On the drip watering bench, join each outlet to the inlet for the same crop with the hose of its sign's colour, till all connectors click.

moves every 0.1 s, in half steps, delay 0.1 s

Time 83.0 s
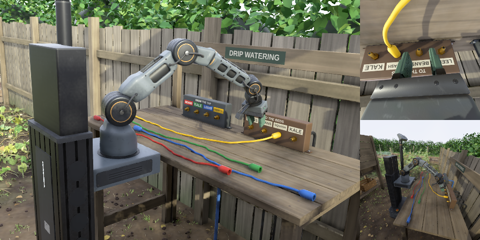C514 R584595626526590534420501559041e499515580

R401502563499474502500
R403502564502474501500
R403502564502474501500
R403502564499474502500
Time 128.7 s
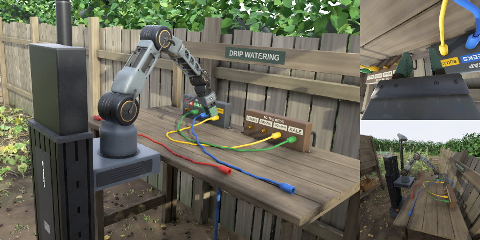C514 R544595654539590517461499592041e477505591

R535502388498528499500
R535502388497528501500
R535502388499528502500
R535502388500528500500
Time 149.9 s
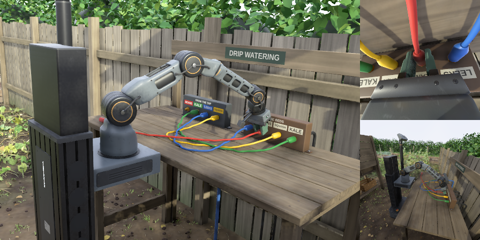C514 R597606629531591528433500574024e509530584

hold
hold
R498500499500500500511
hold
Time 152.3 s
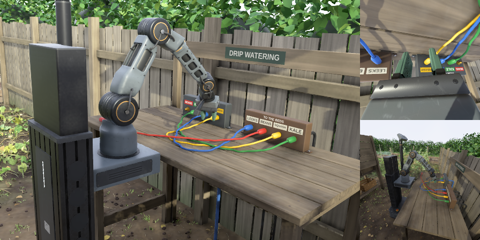C514 R532596645513590542404501529041e473499581

R389502535499472502500
R390502534502472501500
R390502534502472501500
R389502535502472501500
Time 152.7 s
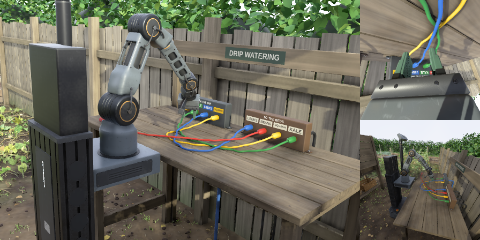C514 R508596652505589544400500510041e465497580

R389502535502472501500
R389502535502472501500
R389502535502470501500
R389502535501470503500
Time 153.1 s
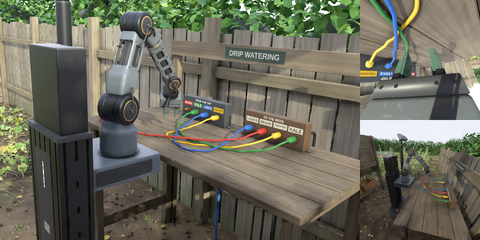C514 R485597659496589545401500489041e458496581

R388502534501472503500
R388502534502472501500
R389502535502472501500
R389500535502472501500
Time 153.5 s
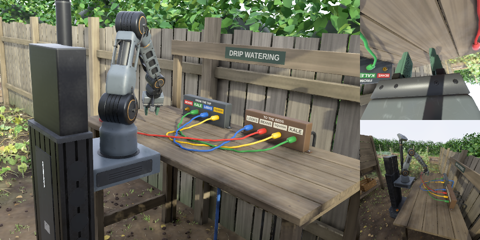C514 R462598665486589544405500469041e453496584

R389502535501472503500
R388502537502472501500
R389504535502472501500
R389506535502470501500
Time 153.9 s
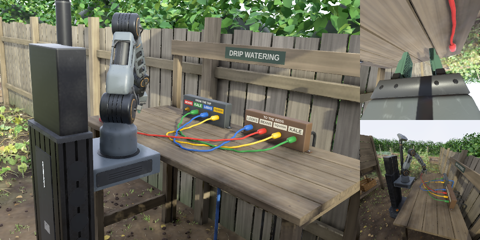C514 R439598672477589541413500451041e447498590

R389510535499470502500
R389516535499472502500
R396522532501474503500
R416522525502478501500
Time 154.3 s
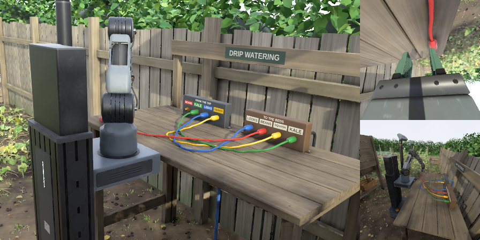C514 R416601679469589535425500434041e440503599

R438518519500482500500
R465510512
hold
hold
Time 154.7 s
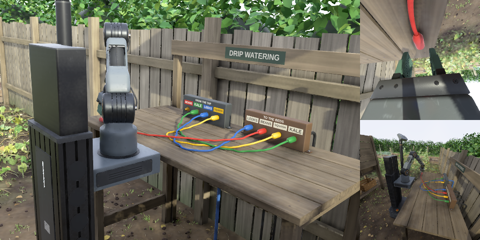C514 R405604682466589531432500427041e437507603

hold
hold
hold
R499514502
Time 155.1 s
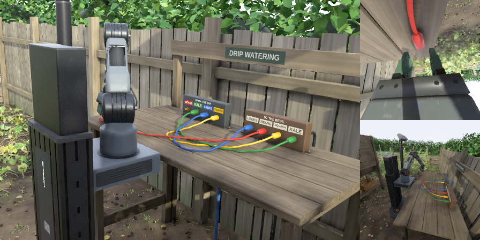C514 R405604682466588532432500427041e437507603

R496530502
R495540504
R495540504
R496536502
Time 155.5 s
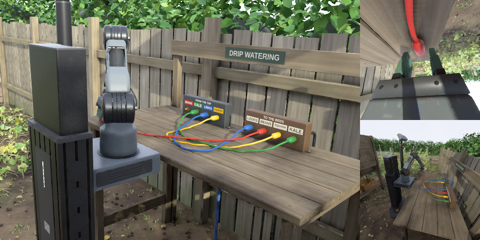C514 R404611683466588532432500427041e436510607

R497528501500498500460
R499516502
R502508501
hold
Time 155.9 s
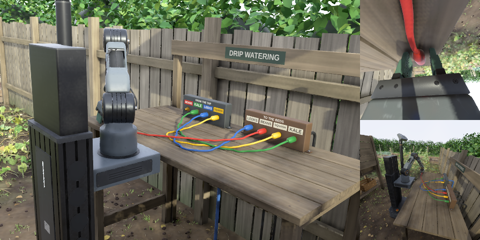C514 R403615683465588531433500426039e435512610

hold
hold
hold
hold
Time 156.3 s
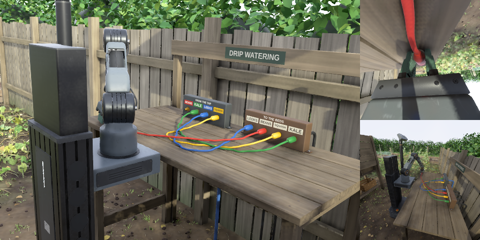C514 R404615683465588531433500426024e435512610

hold
R500476500502502501500
R504450505502504501500
R522432517500514500500
R544434532500524500500
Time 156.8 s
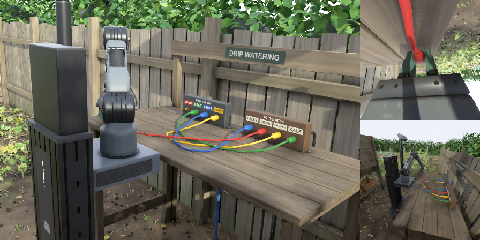C514 R405607685467588533429500429024e437509606

R560454544500532500500
R567480548500538500500
R569494549500540500500
R569496549500540500500
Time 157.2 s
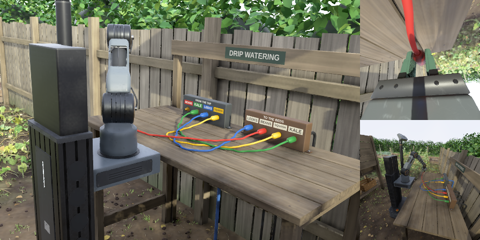C514 R419601694476588540414500449024e441508606

R570496547500540500500
R569496549500538500500
R570496547501538498500
R570496547501540498500
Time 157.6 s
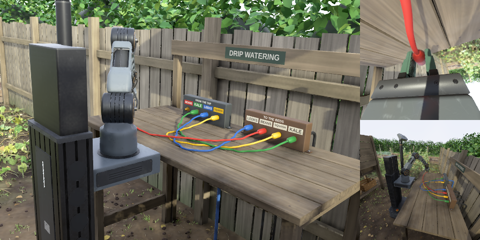C514 R433600705488588545403500475024e444512611

R568496546500540500500
R568496546500540500500
R570496543500540500500
R571498537500540500500
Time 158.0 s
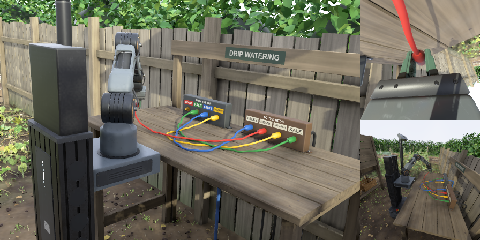C514 R448599714502588547400500504024e447517616

R573498526500538500500
R573498517501538498500
R574498508501538498500
R574500499500540500500
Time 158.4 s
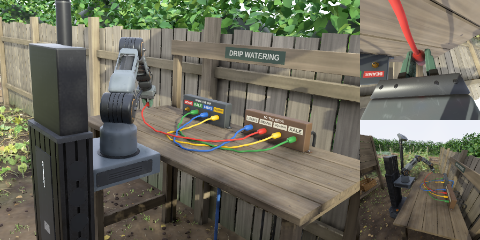C514 R463599718515588544405500532024e451521619

R575500490500540500500
R577500482500540500500
R579500476500538500500
R581504473500538500500
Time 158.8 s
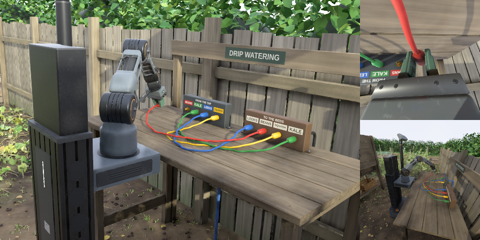C514 R480599715527588538418500557024e456522619

R578516478500536500500
R572532488500530500500
R556544500500520500500
R536542509
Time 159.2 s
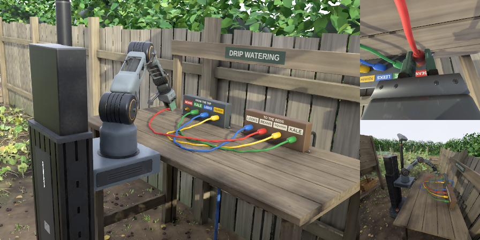C514 R494604713534588532432500574024e461526622

R516528509
hold
hold
hold
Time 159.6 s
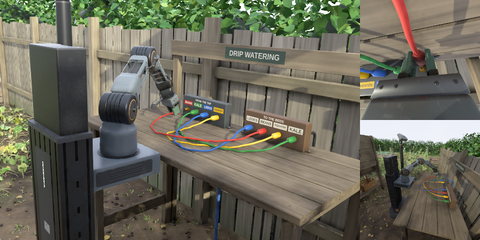C514 R496608714534588532433499574024e462529623

R515492506
R530486513
R537488519
R534494522
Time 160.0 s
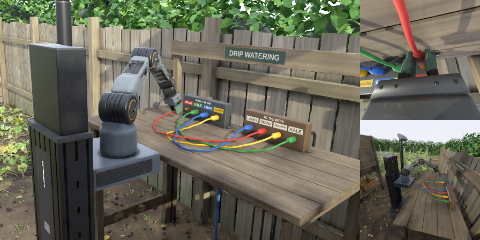C514 R501606716534588532433499574024e465532624

R528498523
R524498518
R520500516
R517500514
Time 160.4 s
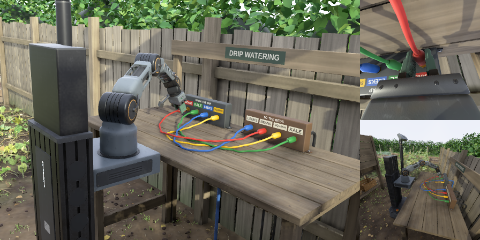C514 R506606720534588532433500574024e467538627

R515500513
R514498512
R509500508
R508500507501500498500
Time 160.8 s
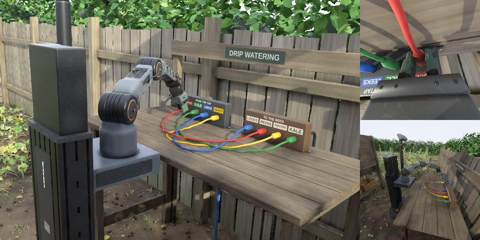C514 R508606722534589531433500574024e468542628

hold
hold
R514500512
R521500519
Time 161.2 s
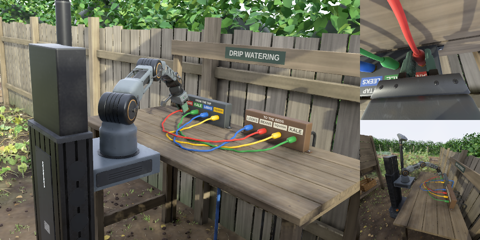C514 R509606723534589531433500574024e469543629

R525500524
R529502526504500498500
R527502525
hold
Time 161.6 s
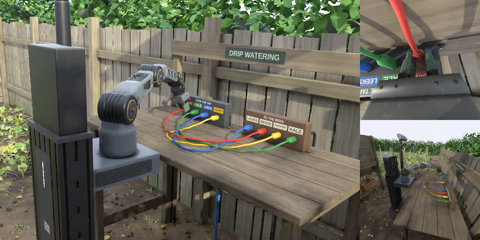C514 R510606724533590529433501574024e470550630

R515500513
R508500507
R503500502
R501500498
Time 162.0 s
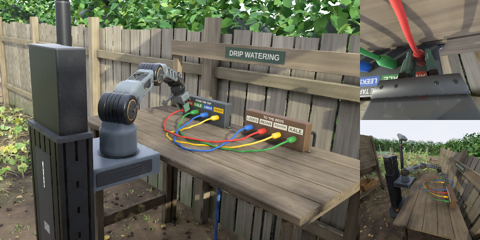C514 R510606724534589530433500574024e470546630

R499500497
R501500498
hold
hold
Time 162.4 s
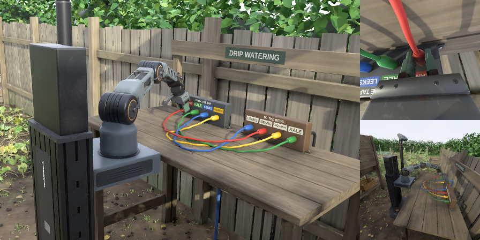C514 R510606724534589531433500574024e469545629

R501500498501500498511
hold
hold
hold
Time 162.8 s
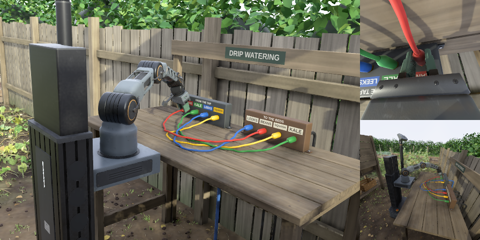C514 R510606724534588532433500574024e469545629

hold
hold
R498490496500500500507
R491474492
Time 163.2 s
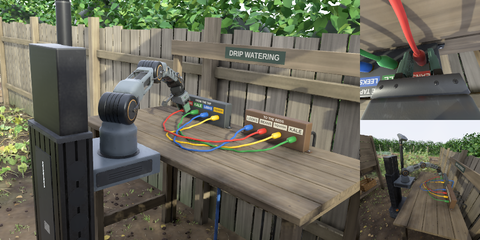C514 R510605724535588532433500574042e469544629

R481452485500500500508
R471434474
R463424465500502500517
R454424460
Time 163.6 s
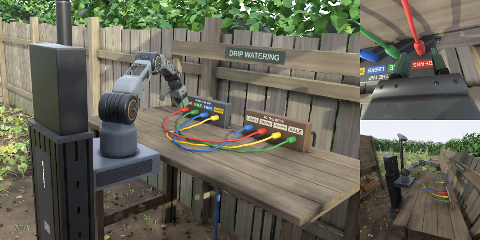C514 R504593719535588532433500574059e465530623

R451430458500500500527
R450434455
R456442461499500502518
R466456471
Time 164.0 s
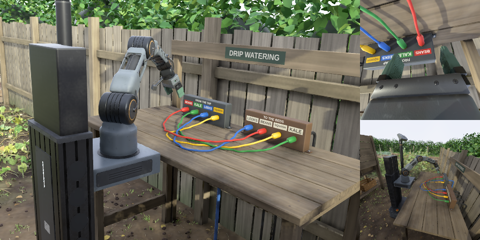C514 R494579710535588532433499574093e460516614

R480476484
R491490492498500499500
hold
hold
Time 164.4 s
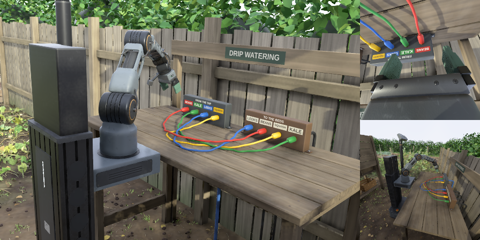C514 R492576707535588532433500574094e458513611

hold
hold
hold
hold
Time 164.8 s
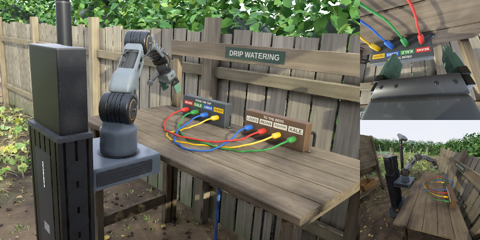C514 R492576707535588531433500574094e458513611

hold
hold
hold
hold
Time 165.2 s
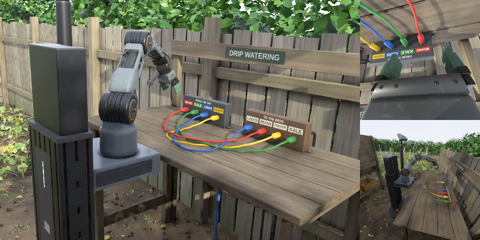C514 R492576707535588531433500574094e458513611

done
